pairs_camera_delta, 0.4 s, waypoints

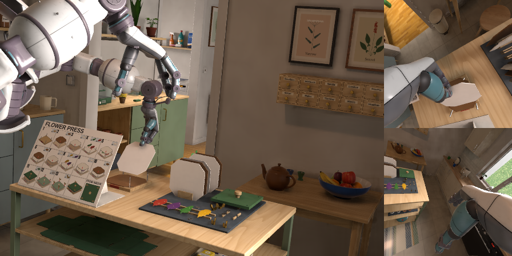R -124 -98 1309, -7 98 18, 94 1 34, 119, tips 21 -14 152, 30 130 154, 6 130 155. L -223 71 2273, -37 85 -38, -19 -47 -86, 0, tips 22 -51 152, 25 -68 154, 9 -56 79. Base. Camera 687, 8 -98 -18

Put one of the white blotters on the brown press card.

R: position x=+0 y=+1 z=+0 rotation rx=+0.3 ry=-0.1 rz=+0.8 thumb thumb_x=+0 thumb_y=+0 thumb_z=+0 index index_x=+0 index_y=+0 index_z=+0 middle middle_x=+0 middle_y=+0 middle_z=+0 | L: position x=-29 y=+45 z=+19 rotation rx=-12.7 ry=-1.7 rz=+7.4 thumb thumb_x=+1 thumb_y=-7 thumb_z=-2 index index_x=+1 index_y=+7 index_z=-2 middle middle_x=+0 middle_y=+0 middle_z=+0 | base forward=+0 left=+0 turn_left=+0.0
